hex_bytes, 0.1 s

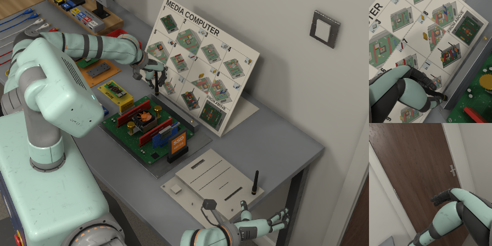R 194 1049 740, 34 34 87, 94 -11 -33, 81, tips 13 -10 103, 18 89 104, 3 90 105. L -82 1224 1357, -2 100 -1, -86 -2 -51, 14, tips 14 -27 104, 17 -54 105, 3 -53 105. Base. Camera 1306, 1 72 69, 100 -1 0

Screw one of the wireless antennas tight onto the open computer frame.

8008008008008008000008008008008008008008008008008067F77FE8157FD58DD4D8008008008008107FF800800800800800800
